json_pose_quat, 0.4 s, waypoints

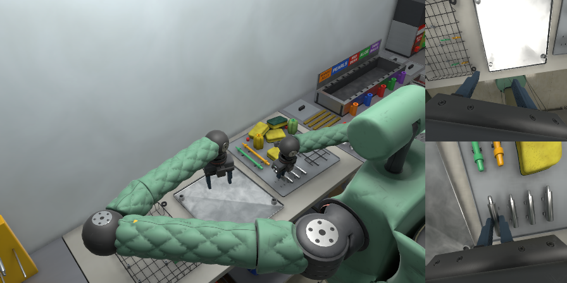R 615 -208 864, 18 -1 -98, -3 -100 0, 15. L 591 165 1095, 0 0 -100, -37 -93 0, 70. Base. Camera -216 740 2171, 62 -43 -66, -61 -79 -6
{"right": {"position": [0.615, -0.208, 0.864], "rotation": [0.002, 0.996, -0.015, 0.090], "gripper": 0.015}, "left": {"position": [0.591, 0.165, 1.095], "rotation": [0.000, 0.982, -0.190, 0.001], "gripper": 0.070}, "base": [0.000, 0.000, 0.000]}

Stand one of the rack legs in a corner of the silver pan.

{"right": {"position": [0.636, -0.198, 0.914], "rotation": [-0.002, 0.925, -0.007, 0.381], "gripper": 0.000}, "left": {"position": [0.616, 0.083, 1.085], "rotation": [-0.001, 0.941, -0.338, -0.002], "gripper": 0.035}, "base": [0.000, 0.000, 0.001]}
